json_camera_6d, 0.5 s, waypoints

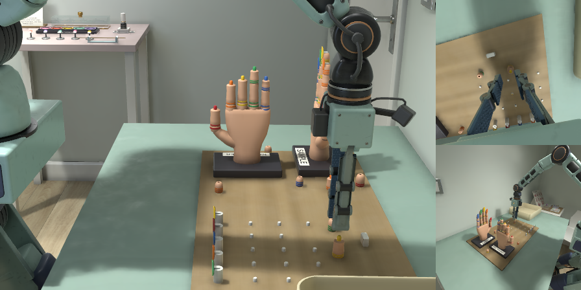R 189 103 1032, -1 93 36, 0 36 -93, 31. Base. Camera 546, 0 -94 -35
{"arm": {"position": [0.189, 0.103, 1.032], "rotation": [1.000, 0.014, 0.005, 0.000, 0.358, -0.934], "gripper": 0.031}, "base": [0.000, 0.000, 0.000]}

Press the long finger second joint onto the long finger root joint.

{"arm": {"position": [0.191, 0.111, 1.027], "rotation": [1.000, 0.004, 0.001, -0.001, 0.352, -0.936], "gripper": 0.031}, "base": [0.000, 0.000, 0.000]}
